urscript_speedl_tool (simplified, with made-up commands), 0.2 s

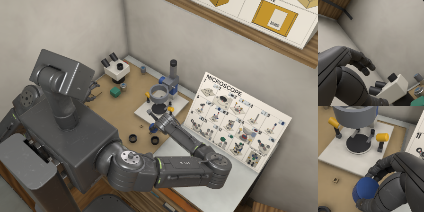R -25 1171 812, -56 82 12, 60 30 74, 32, tips 14 17 104, 21 61 105, 5 62 105, -8 35 48, -18 34 44. L -312 1125 990, 41 58 71, -29 82 -50, 51, tips 13 -7 105, 20 -71 105, 5 -71 105, -8 -34 55, -18 -33 50. Base. Camera 1278, 0 78 62, 100 0 0

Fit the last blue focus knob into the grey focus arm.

right: speedl(in_tool([0.064, 0.088, -0.114, 0.25, 0.81, 0.87]), a=5)
right: rq_move(200)
right: set_thumb([0.000, 0.000, 0.000])
right: set_index([0.000, 0.000, 0.000])
right: set_middle([0.000, 0.000, 0.000])
right: set_ring([0.000, 0.000, 0.000])
right: set_little([0.000, 0.000, 0.000])
left: speedl(in_tool([0.000, 0.000, 0.000, 0.00, 0.00, 0.00]), a=5)
left: rq_move(93)
left: set_thumb([0.000, 0.000, 0.000])
left: set_index([0.000, 0.000, 0.000])
left: set_middle([0.000, 0.000, 0.000])
left: set_ring([0.000, 0.000, 0.000])
left: set_little([0.000, 0.000, 0.000])
set_base([0.000, 0.000, 0.00])
